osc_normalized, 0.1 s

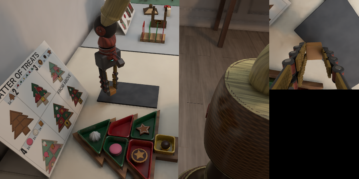R 609 46 861, -1 0 -100, -41 -91 0, 34. Camera 226 685 1481, 30 -70 -65, -92 -40 1

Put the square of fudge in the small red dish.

[-0.093, 0.118, 0.028, -0.001, -0.006, 0.107, 0.53]
